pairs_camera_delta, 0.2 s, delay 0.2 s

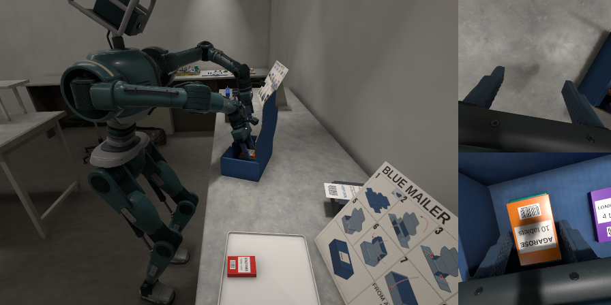R 93 -6 1094, 38 86 33, -36 47 -81, 65. L 109 -193 1225, 24 87 43, -17 48 -86, 80. Base. Camera 551, -4 -88 -47

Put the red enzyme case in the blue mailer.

R: position x=-3 y=-13 z=-7 grip=+1 | L: position x=+0 y=+0 z=+0 | base forward=+0 left=+0 turn_left=+0.0
